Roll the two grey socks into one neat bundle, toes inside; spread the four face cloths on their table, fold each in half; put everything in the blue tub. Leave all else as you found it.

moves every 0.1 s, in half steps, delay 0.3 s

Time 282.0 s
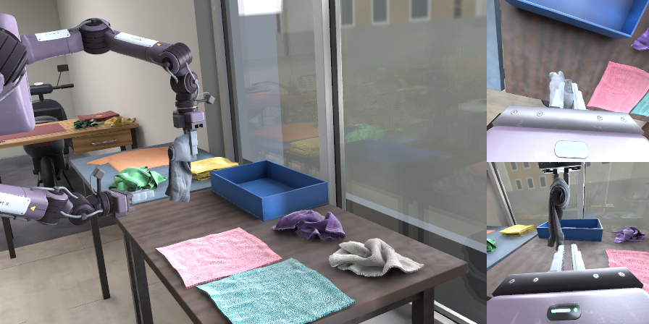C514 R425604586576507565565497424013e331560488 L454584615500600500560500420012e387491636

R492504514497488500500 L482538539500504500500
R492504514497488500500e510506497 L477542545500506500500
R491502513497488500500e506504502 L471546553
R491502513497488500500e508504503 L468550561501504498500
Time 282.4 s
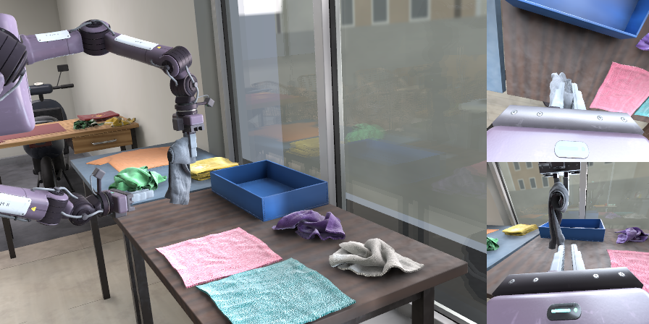C514 R425604587574507567567496426013e333561487 L453586617500600500559500419012e386492638

R491502513498488499500e513508499 L463554567501506498500
R491504513497488500500e516510495 L462554573
R492504511497488500500e517510493 L462556573500504500500
R493502513497488500500e519508494 L463556572500506500500
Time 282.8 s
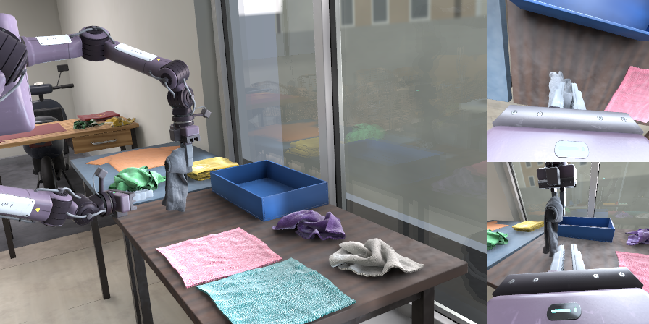C514 R423605590568509573574495433013e334561486 L449596628500600500557500418012e382496645

R493504513497488500500e521508495 L464554570500506500500
R492504511499488502500e521510495 L466550567e478538521
R492504511497488500500e519510494 L469546559500502500500e478540516
R491502513497486500500e520510497 L470542555
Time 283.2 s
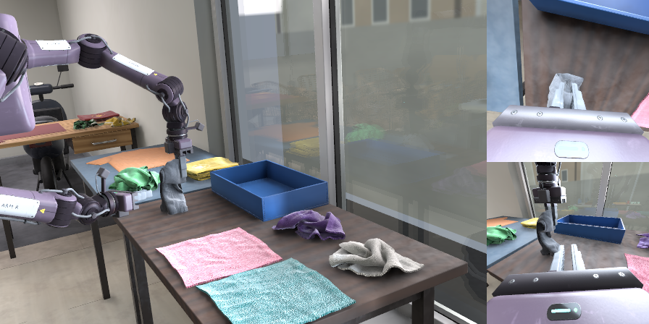C514 R421606594560511579580494441013e337563485 L440611646500600500553500415012e376502653

R492502511497488500500e516508502 L475534548
R493504510497490500500e511506505 L478528541
R495502504500492500500e508504506 L488514523
Re505504504 L494504505
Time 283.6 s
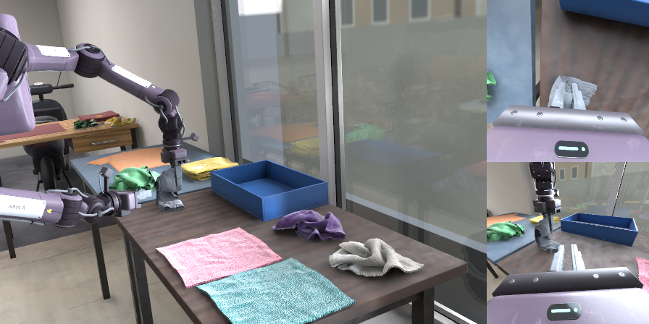C514 R420607597552513585586493449013e341565484 L433622660500600500551500414012e371509657

hold
R500498497
hold
hold
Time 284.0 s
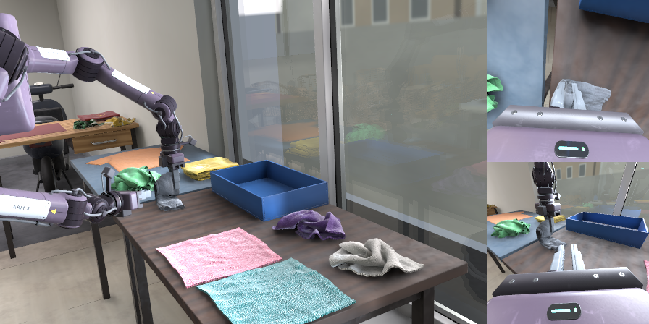C514 R419608599547514587588493454013e343566484 L430626666500600500551500414012e370512658

hold
L501496496
hold
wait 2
Le493516500
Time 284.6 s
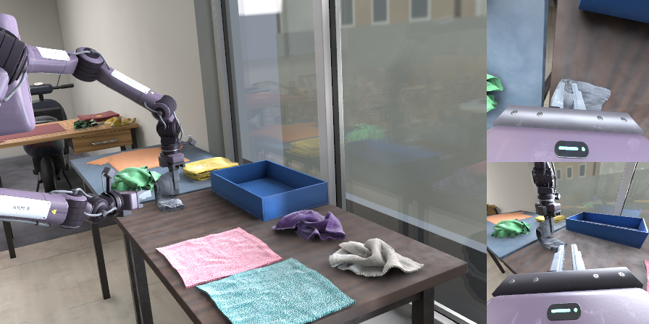C514 R419608599547514587588493454013e343566484 L430626666500600500551500414012e370511658

Le489528502
R498498499 Le487532501
Le488532499
Le490532497
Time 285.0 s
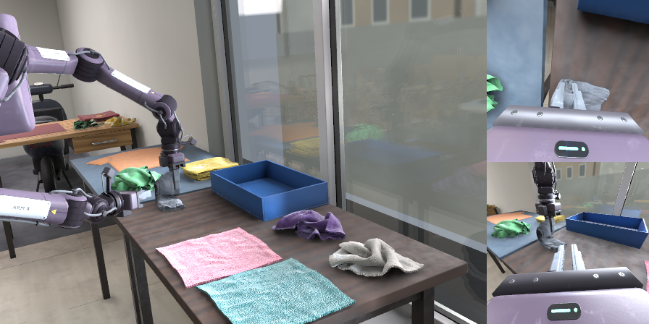C514 R419608599547514587588493454013e343566484 L430626666500600500551500414012e369513658

Le488532496
Le492532494
Le493530493
Le491530491
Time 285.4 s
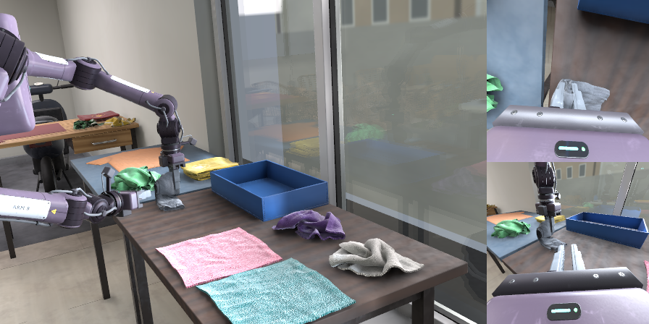C514 R419608599547514587588493454013e343566484 L430626666500600500551500414012e366519659

Le491530491
Le493530490
Le494530488
Le495526486
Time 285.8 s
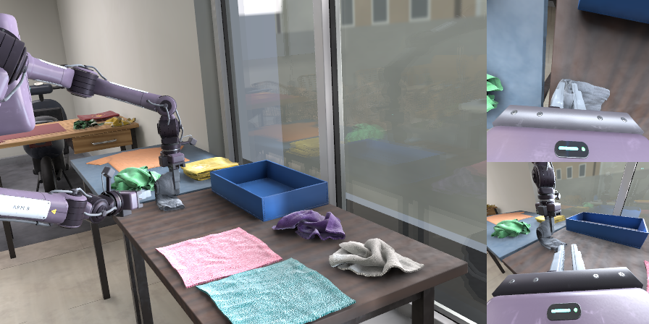C514 R419608599547514587588493454013e343566484 L430626666500600500552500414012e363526658

Le495526486
Le496526485
Le495528484
Le495526484
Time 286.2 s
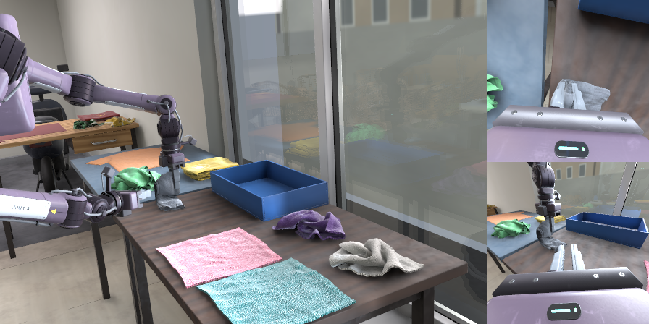C514 R419608599547514587588493454013e343566484 L430626666500600500551500414012e361533656

Le496526482
Le495528479
L497500498e495526479
L497502500511502505500e506514482
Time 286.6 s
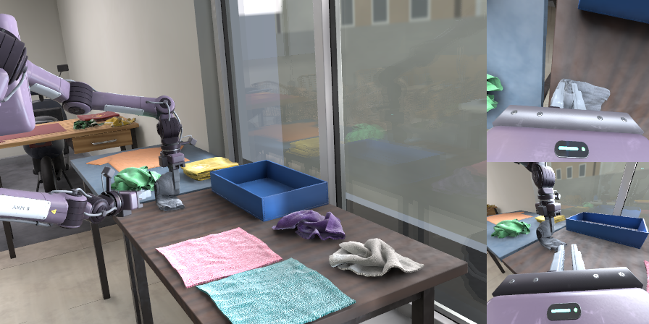C514 R419608599547514587588493454013e343566484 L430626666500600500551500414012e360538654

L495510504522504511500
L498510503527506514500
L496510502527506514500
L494508501527506514500
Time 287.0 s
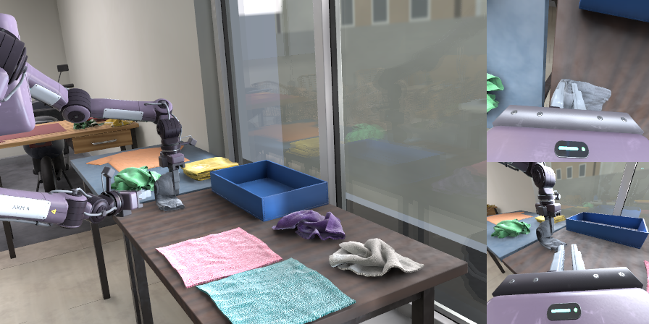C514 R419608599547514587588493454013e343566484 L429627666498600503551503414012e359544650

L494506501527504514500
L496504499528504513500
L497506498528506513500
L497506498528506513500
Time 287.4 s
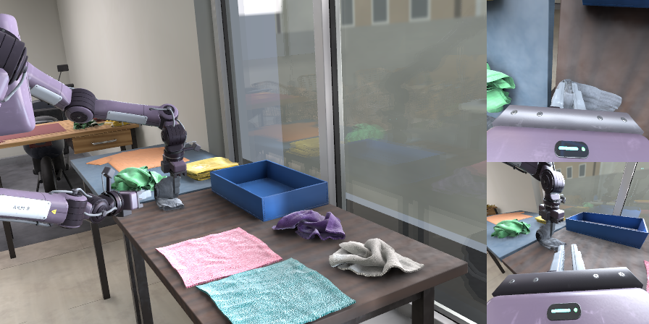C514 R419608599547514587588493454013e343566484 L429629667488597522546526415012e364543646

L497504498526506512500
L498502496526506512500
L496502495526506512500
L496502495526506512500
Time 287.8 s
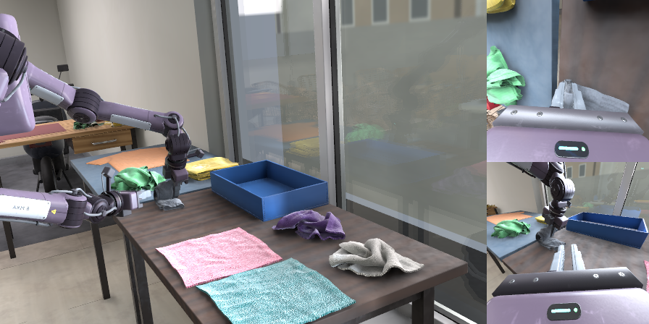C514 R419608599547514587588493454013e343566484 L429631667480588542539547421012e369543640

L496502495526506512500
L498498496517504507500
hold
hold
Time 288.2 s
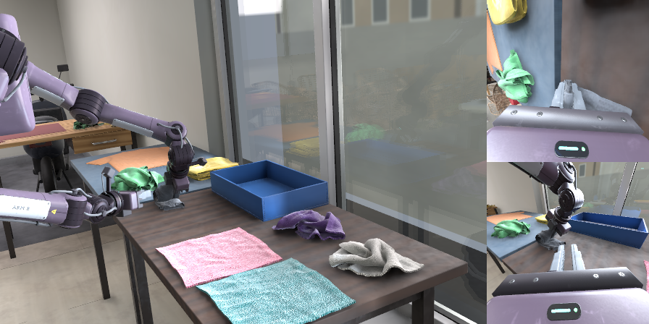C514 R419608599547514587588493454013e343566484 L429632667474576559531564430012e374543632

hold
L497500498502500501500
hold
hold
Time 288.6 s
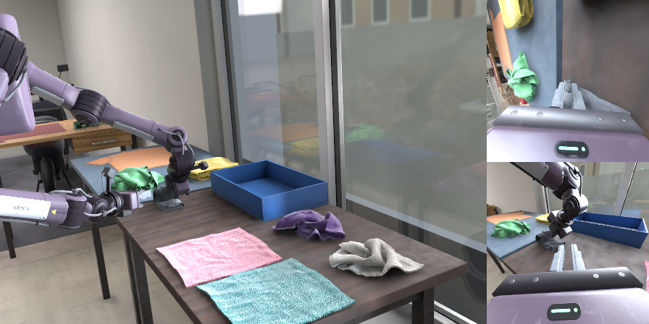C514 R419608599547514587588493454013e343566484 L429632666473571565528570435012e376543629

hold
L495496504500500500510
L493494507500500500515
L494492505
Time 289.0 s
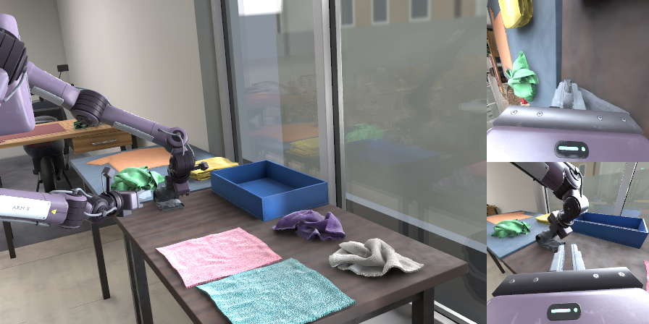C514 R419608599547514587588493454013e343566484 L429632666473571565528571435012e376543628

L497490500
L500484493
L503478482
L508470471
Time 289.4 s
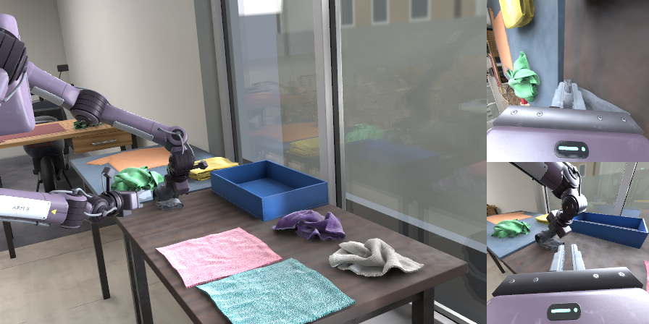C514 R419608599547514587588493454013e343566484 L428632667473571565528570435012e376543629

L513464465
L515462462
L513462462500500500503
L508464469e508496486
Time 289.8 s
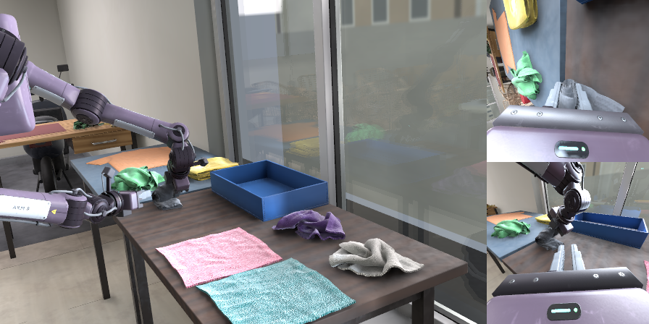C514 R419608599547514587588493454013e343566484 L429628665473571565528571435027e376543629

L504470478497500500508e499504494
L497478488486500495500e481518513
L494482495471500489505e462532525
L490484503465500487500e449546520
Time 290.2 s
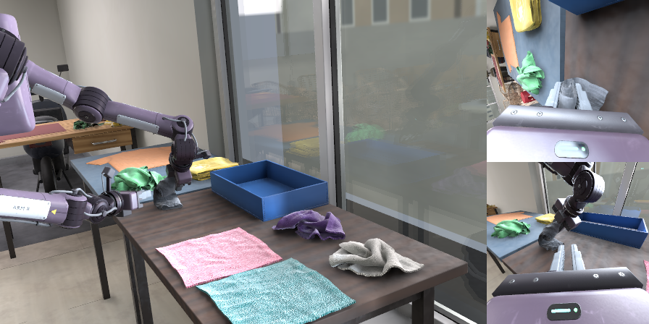C514 R419608598547514587588493454013e343566484 L433620656473571565528570435027e379542626

L488484506466500485505e445552504
L486484509466498485500e450548494
L483486513466498485505e461538489
L483490517468500486500e471528486
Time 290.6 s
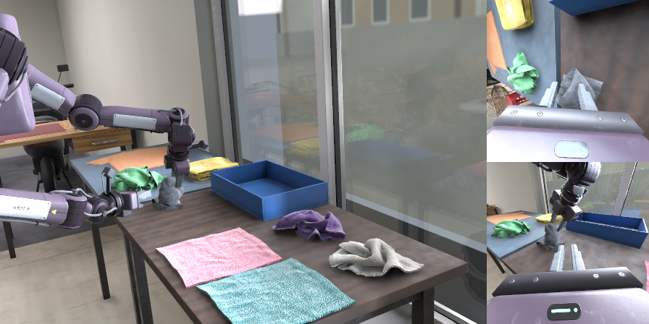C514 R419608599547514587588493454013e343566484 L433616655479583551532555423040e371549629

L481492519469500488500e481520486
L487496511481500491500e491510491
Le497500500
L498498499500500500500
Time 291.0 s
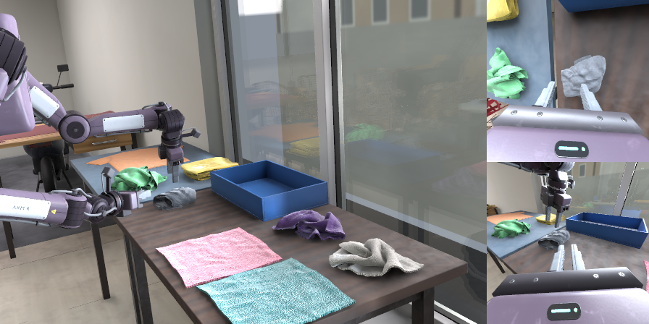C514 R419608599547514587588493454013e343566484 L430613658487594530537533413050e362558626

hold
hold
hold
hold
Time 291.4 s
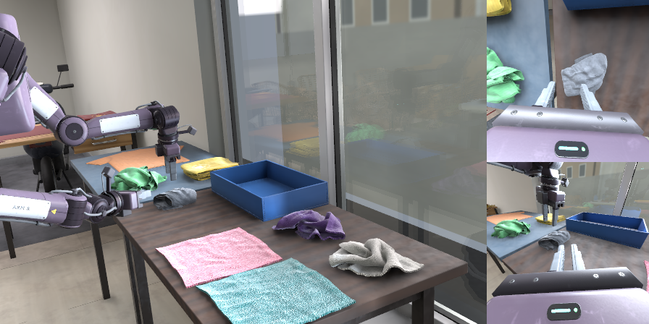C514 R419608599547514587588493454013e343566484 L428613660492598519538521410050e360560625

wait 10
L516500492494496498513
L535504486489494495525e508484523
L538508488487494493500e505486521
L534512487487494493531e507488517
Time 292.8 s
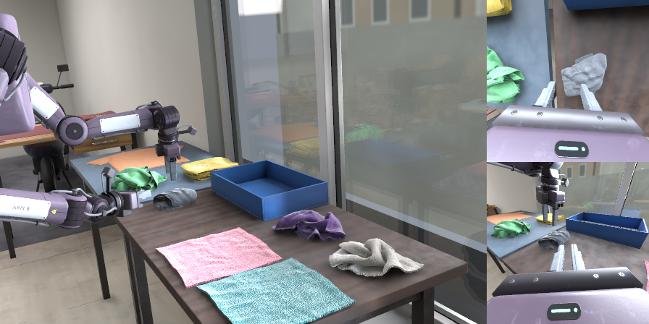C514 R419608599547514587588493454013e343566484 L428613660492598519538521410050e360560625

L530514490487492493500e508486516
L524518490487492493515e508486516
L516520492489494492500
L507524493490496493500
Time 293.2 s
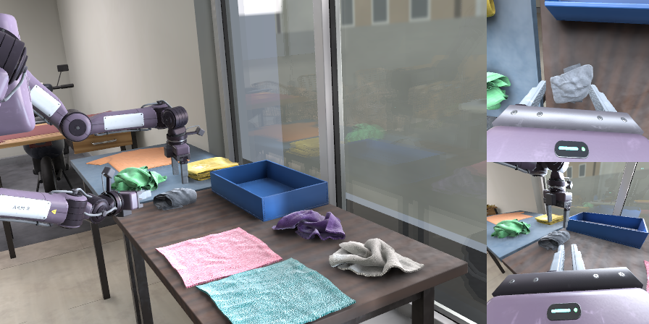C514 R419608599547514587588493454013e343566484 L437616657495600509543510410088e362556629

L502530497494496495500
L500538500
L498548499500500500500
L498550499
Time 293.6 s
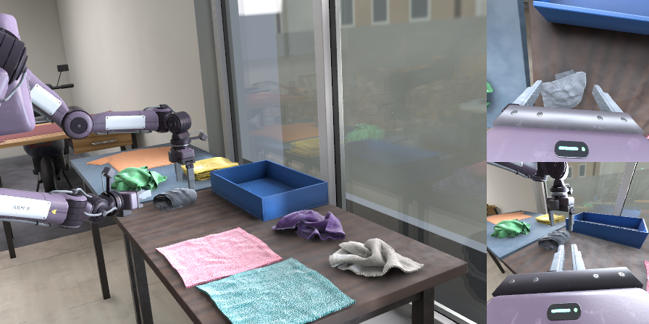C514 R419608599547514587588493454013e343566484 L441621656500600500548500412100e363555631

L498540499
L498528496
L498514496
hold
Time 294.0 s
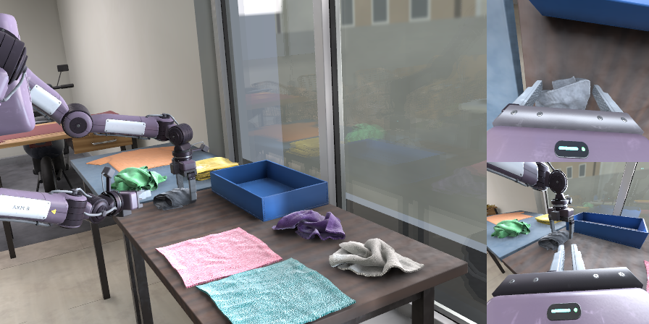C514 R419608599547514587588493454013e343566484 L441632657500600500548500412100e363553634

hold
L498498499500500500460
L498498499500500500460
L498498499500500500460
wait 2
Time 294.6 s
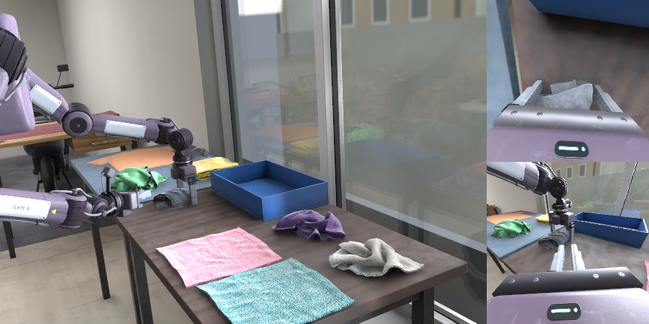C514 R419608599547514587588493454013e343566484 L441635657500600500548500412100e363553634

L498496496501500498460
L498496496501500498490
L497498498500500500490
L498498499500500500490
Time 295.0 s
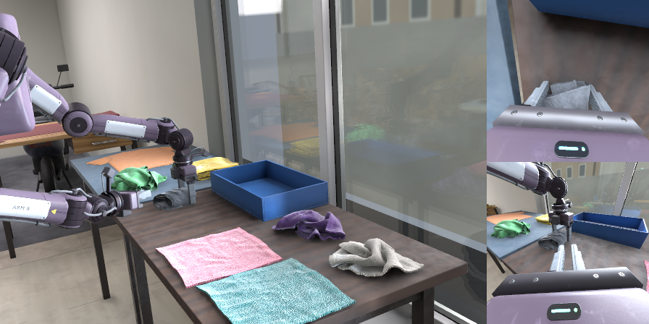C514 R419608599547514587588493454013e343566484 L441635657500600500548500412075e363553634

L498498499500500500490
L498498499500500500490
L498498499500500500490
L497498498500500500490
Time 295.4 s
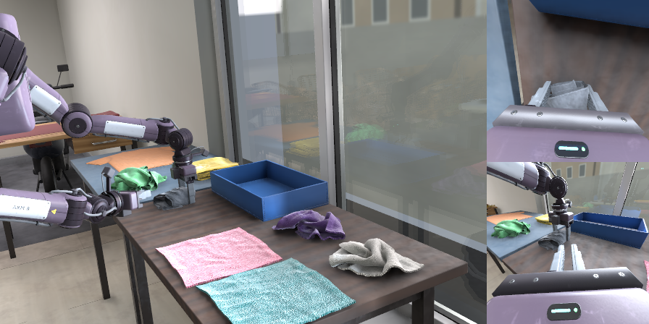C514 R419608599547514587588493454013e343566484 L441635656500600500548500412065e363553634

L497498498500500500490
L498498499500500500490
L498498499500500500490
L500498497500500500490
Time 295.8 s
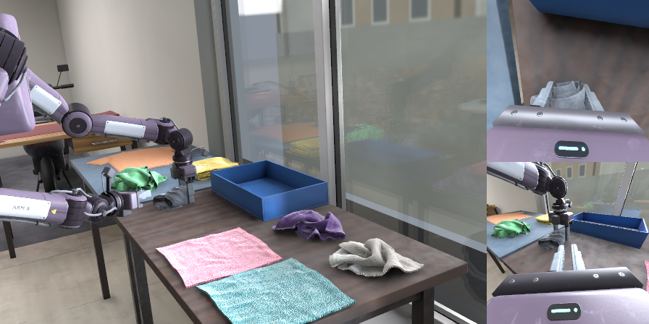C514 R419608599547514587588493454013e343566484 L441635656500600500548500412055e363553634

L498498496500500500490
L497498498500500500490
L498498499500500500490
L498498499500500500490
